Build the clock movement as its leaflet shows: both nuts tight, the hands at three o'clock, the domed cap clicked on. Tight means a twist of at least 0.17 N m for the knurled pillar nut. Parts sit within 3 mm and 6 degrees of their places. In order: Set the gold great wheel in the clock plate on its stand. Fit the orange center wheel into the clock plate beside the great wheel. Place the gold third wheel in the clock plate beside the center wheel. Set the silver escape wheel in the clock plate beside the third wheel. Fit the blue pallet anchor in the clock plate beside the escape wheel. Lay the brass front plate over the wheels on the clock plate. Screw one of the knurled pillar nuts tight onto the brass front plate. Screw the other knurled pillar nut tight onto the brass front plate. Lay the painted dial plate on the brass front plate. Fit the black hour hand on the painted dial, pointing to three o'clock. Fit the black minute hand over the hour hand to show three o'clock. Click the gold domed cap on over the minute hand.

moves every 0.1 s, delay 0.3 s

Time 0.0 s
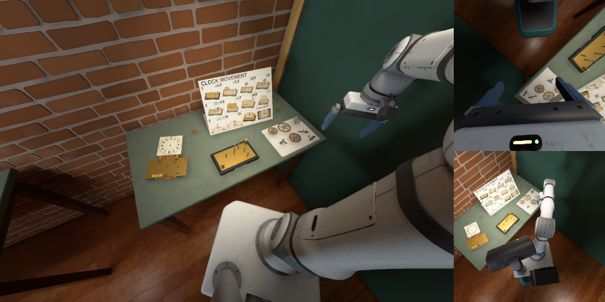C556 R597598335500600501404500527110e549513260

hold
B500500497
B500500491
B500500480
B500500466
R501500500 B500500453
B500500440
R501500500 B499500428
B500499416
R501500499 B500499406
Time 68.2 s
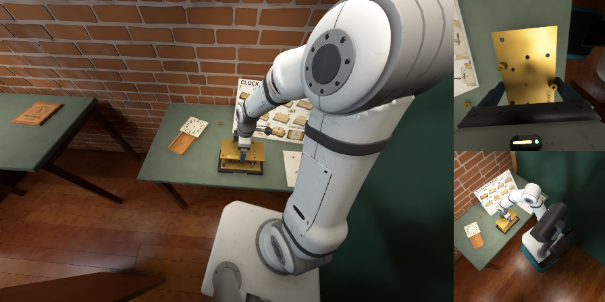C557 R518649349500600500493500400105e535520290

R499502499
R500503499
R500504499
R500504500
R500505500499500500500
R500504500
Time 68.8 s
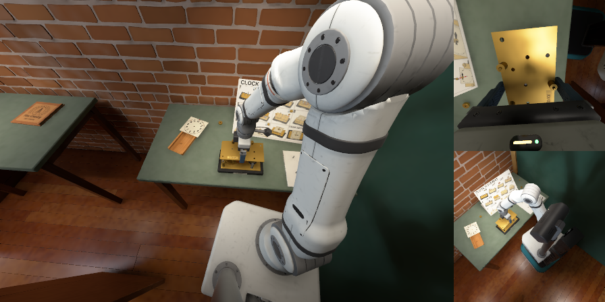C556 R518650349500600500493500400105e535520291

R500504500
R500504500
R500504499
R500504500
R500504499
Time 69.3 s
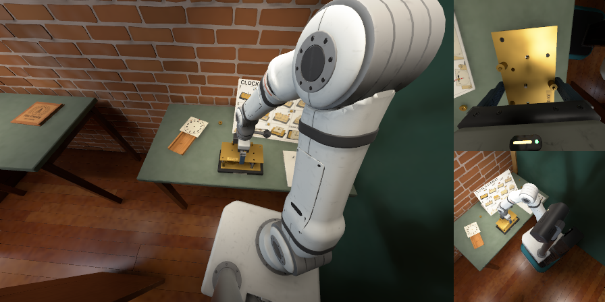C556 R518653349500600499493499400105e534521294

R500504500
R500504500
R500504500
R500504499
R500504499
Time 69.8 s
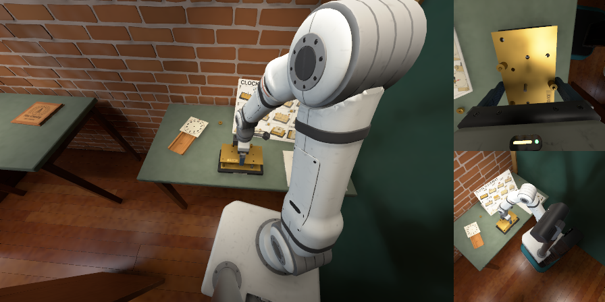C557 R518656349500600499493499400105e534523296

R500504499
R500504500
R500504500
R500504500
R500504499
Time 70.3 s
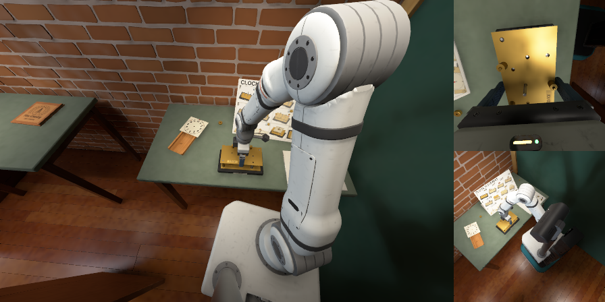C557 R518660349500600499493499400105e533524299

R500504499
R500503500
hold
R500498500
hold
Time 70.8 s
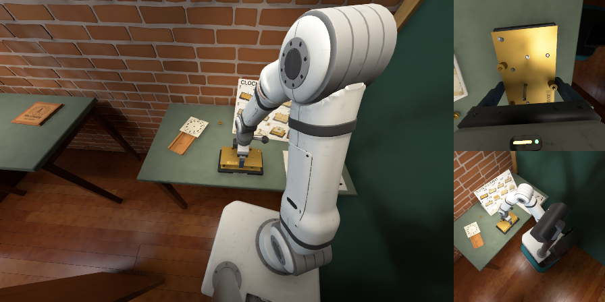C556 R518662349500600500493500400105e532525301

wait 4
R500498500500500500514
R500500500
hold
hold
hold
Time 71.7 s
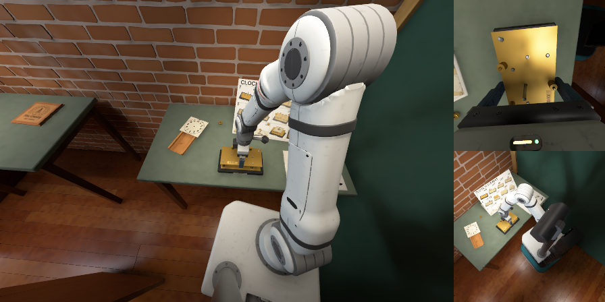C556 R518662349500600499493499400105e532525301

R500496499
R500491499
R500483500
R500476500500501500500
R496475504500504500500
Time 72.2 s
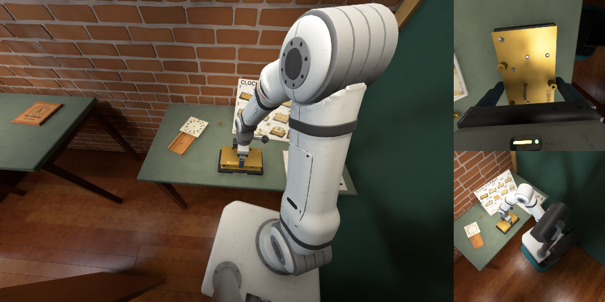C557 R518661349500600499493499400110e532525301

R489479510500507500500
R478486521500512500500
R469490530500517500460
R464494538500520500460
R462496543500521500460
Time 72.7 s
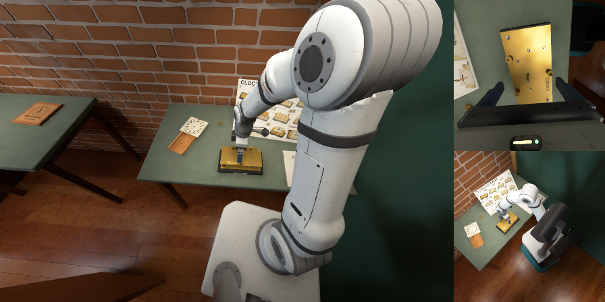C556 R515651351500600500486500401110e534522294

R465501547500520500500
R471505551501520500460
R476508554501519501460
R479508555501518501460
R483511556500518500468
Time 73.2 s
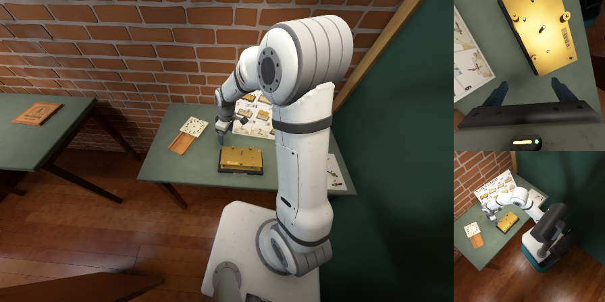C556 R497649372500600499453499412088e526529305

R489514557500519500500
R496518557501519500500
R501520556501519500500
R503523548501518500500
R502527538501516500500
